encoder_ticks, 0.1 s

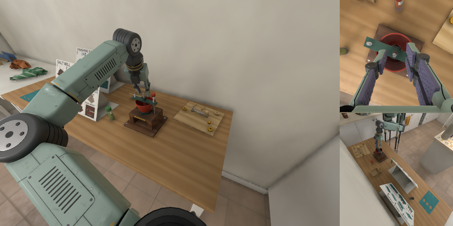R joints -64 104 70 91 83 92 -26, 793 136 211, 33 -3 -94, -8 -100 0, 35. Torso joints 615. Base. Camera 241 1 534, 76 0 -64, 1 -100 0
1323,3236,2842,3084,2997,3094,1749,35,615,0,0,2048

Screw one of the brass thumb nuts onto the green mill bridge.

1366,3272,2841,3047,2995,3103,1687,48,615,0,0,2048
